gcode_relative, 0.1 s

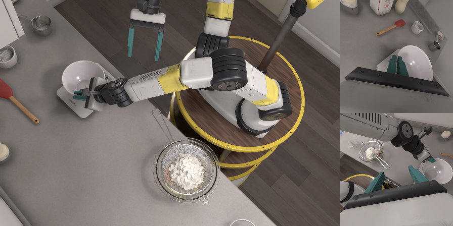R 368 -252 303, 50 41 -76, 64 -77 0, 80. L 583 -366 116, 26 -67 -69, -76 -58 28, 7. Camera 874 246 1308, -37 -25 -89, -71 69 10

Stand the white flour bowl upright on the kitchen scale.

T2 G91 G1 X0.0 Y0.0 Z0.0 A0.0 B0.2 C0.0 S0.0
